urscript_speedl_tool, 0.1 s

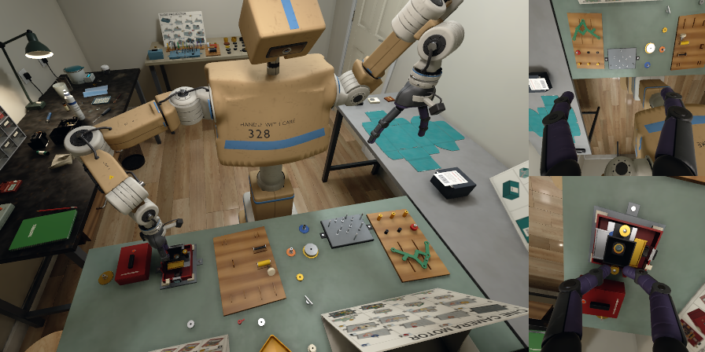R -342 789 419, 0 100 0, 38 0 -93, 17, tips 0 -17 146, 0 16 147. L 358 410 556, 0 100 0, -98 0 -20, 126, tips 0 75 146, 0 -74 147. Base. Camera 888, -1 71 70, 100 1 0

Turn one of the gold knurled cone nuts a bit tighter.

speedl(in_tool([0.017, 0.011, 0.001, 0.01, 0.00, -1.53]), a=5) # right
rq_move(223) # right
set_thumb([0.000, 0.000, 0.000]) # right
set_index([0.000, 0.000, 0.000]) # right
speedl(in_tool([0.000, 0.000, 0.000, 0.00, 0.00, 0.00]), a=5) # left
rq_move(0) # left
set_thumb([0.000, 0.000, 0.000]) # left
set_index([0.000, 0.000, 0.000]) # left
set_base([0.000, 0.000, 0.00])
